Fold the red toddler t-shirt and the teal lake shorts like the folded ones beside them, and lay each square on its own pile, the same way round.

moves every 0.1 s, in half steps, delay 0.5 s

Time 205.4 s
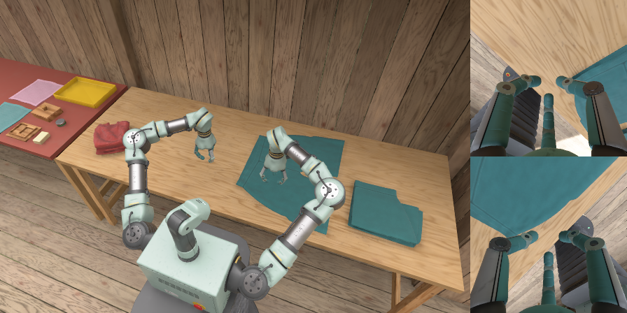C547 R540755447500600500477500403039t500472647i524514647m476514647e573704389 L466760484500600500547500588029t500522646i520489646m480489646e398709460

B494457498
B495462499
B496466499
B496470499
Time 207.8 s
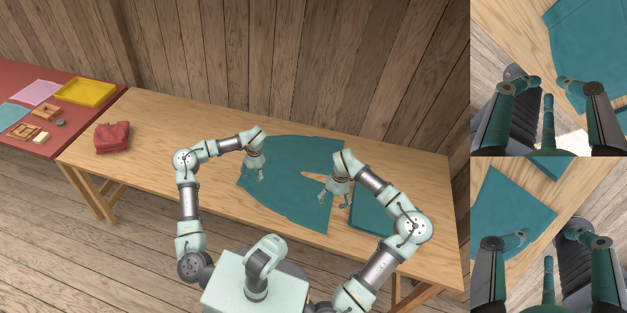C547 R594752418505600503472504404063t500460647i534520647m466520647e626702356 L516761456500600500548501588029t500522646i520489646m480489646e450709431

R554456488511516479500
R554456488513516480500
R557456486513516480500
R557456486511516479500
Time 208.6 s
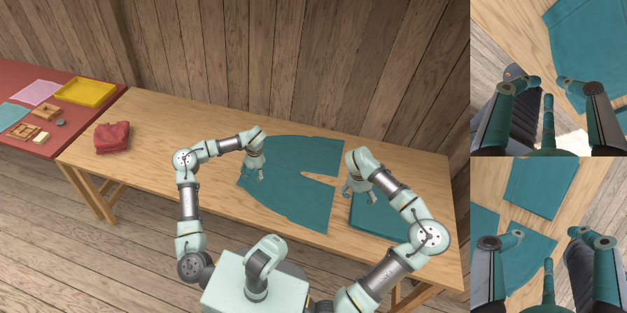C547 R615737414532594514457527414069t500457647i537521647m463521647e627691344 L516761456500600500548501588029t500522646i520489646m480489646e450709431

R552458487511516479500
R544464490511514481500
R533472493508510487500
R519482495
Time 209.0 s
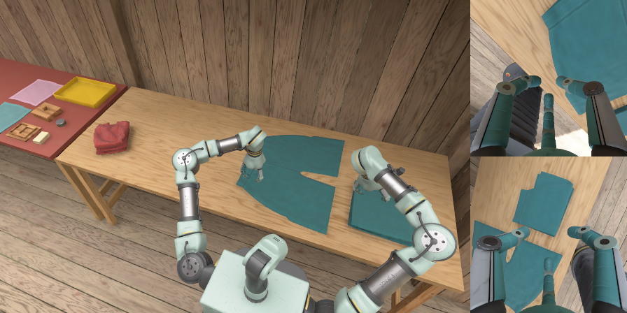C547 R626729412545588516453539421069t500457647i537521647m463521647e626687338 L516761456500600500548501588029t500522646i520489646m480489646e450709431

R508492497503502496500
R500496498
R498498498
hold
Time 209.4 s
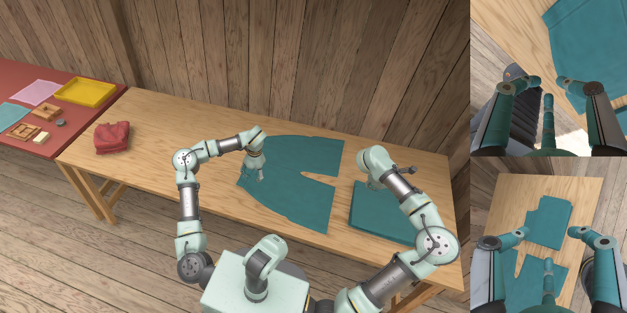C547 R636722411557580517451550429069t500457647i537521647m463521647e625684334 L516761456500600500548501588029t500522646i520489646m480489646e450709431

R496500497t500501500i499500500m502499500 L498498498
R488508498498498502500m501499500 L495504503
R478520499497496506500 L491510509
R466534499495494509500t500505499i495497499m505497499 L486516516500498500500
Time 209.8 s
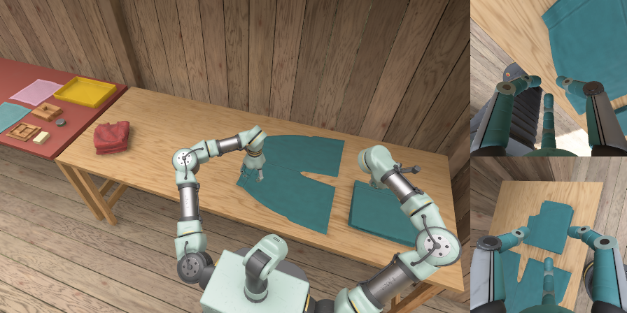C547 R638720411559579518451552430069t500457647i537521647m463521647e625683334 L516761456500600500548501588029t500522646i520489646m480489646e450709431

R456546498494494511500t500503500i497498500m502499500 L483522520500496500500t500501500m499499500
R448556499492492513500t500505499i495497499m506497498 L480526523
R442564498492492515500t500501500i498499500m501500500 L478530527500496500500
R440568497491490517500t500501500 L476532529500496500500
R440568497491490517500m499500500 L476534529502496500500t500501500i501499500
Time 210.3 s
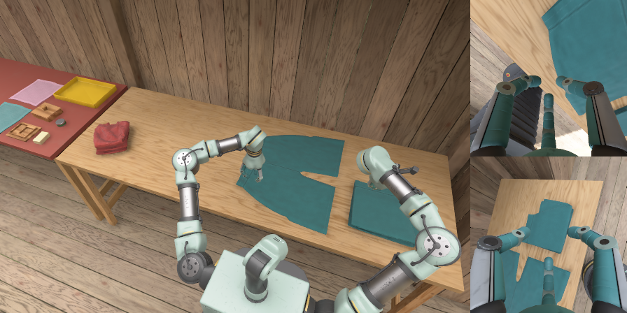C547 R636722411558580518451551429068t500458647i537521647m464521647e625684334 L515761457500600500548501588029t500522646i520489646m480489646e450710431

R444566498491490517500t500504499i496498499m505497499 L478532527502496500500
R445564500491490517500t500503500i498499500m502499500 L480532525500496498500
R447564501491490517500t500506499i493496499m507496499 L480532523500496498500
R450564499491490517500t500502501i499499501m501500501 L481530521500496500500m499500500
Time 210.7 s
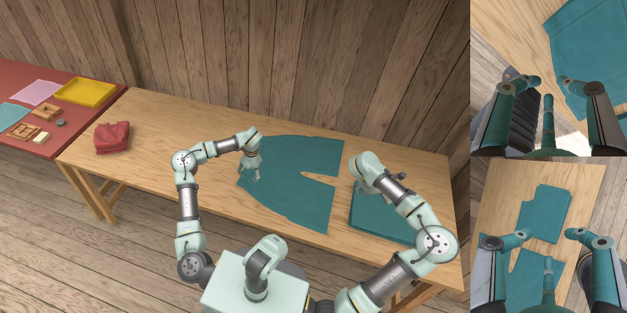C547 R627732411551585516451544425058t500463646i532519646m469518646e627687337 L512766462500600499546501589030t500523646i520489646m480488646e448713432

R454562499491490517500t500504499i494497499m506496499 L483528520502496500500
R458560500491490517500t500501501i500500501m499500501 L485528520502496500500
R460558500491490517500t500503499i496498499m504497499 L486528516500496500500
R462558499491490517500t500499501i501501501m499501501 L486528514500496500500t500501500i501500500
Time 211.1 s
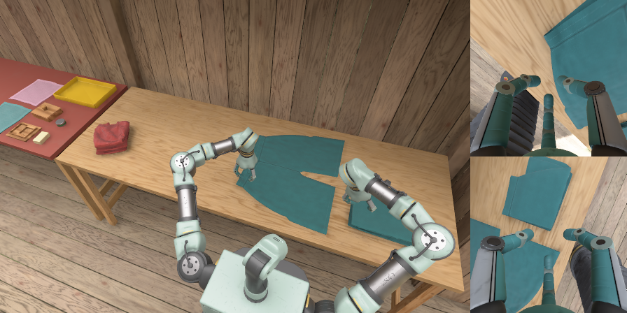C547 R616745411541590514452534420053t500465646i530518646m471517646e630694342 L508773467500600500544500590032t500524647i521488646m480488647e446717433

R464558499491490517500t500503499i496498499m504498499 L488526512500496500500
R468556499491492517500t500501501i500500501m500500501 L490526513502496500500
R471554502491490517500t500503499i496497499m504497499 L491526509
R473554502491490517500t500502501i500499501m500500501 L493524507500498500500
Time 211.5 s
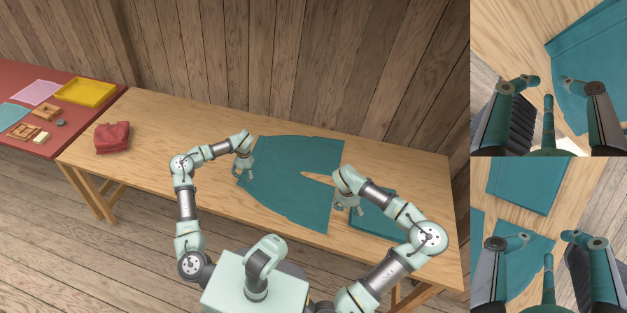C547 R607758411530595511454525415044t500469646i526515646m474515646e631701347 L505779472500600500542500591032t500524647i521488646m479488647e445721434

R478554501493490517500t500504499i495497499m505497499 L493522505500498500500
R480552501494492515500t500501501i500500501m500500501 L493522505
R482550501494494511500 L495522507
R484548502497496508500t500499500i500501500m500501500 L495522505500498498500
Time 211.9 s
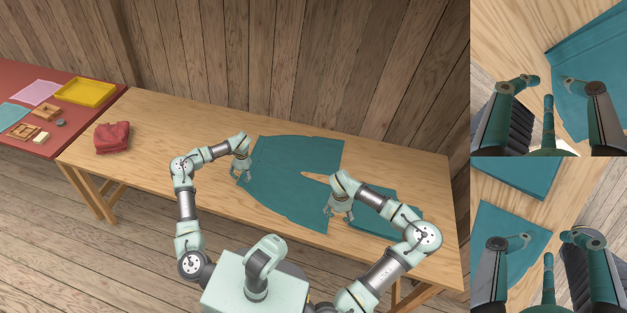C547 R600769411519598507457515411041t500471646i524514646m476514646e633709352 L502785475500600500539500592033t500525647i521488646m479488647e444724435

R484548502499498506500t500501500i500501500m499501500 L495522505
R486546502499500506500i499499500m501499500 L495522503
R486546500499500506500i500499500m500499500 L496520501
R488544500 L496518501
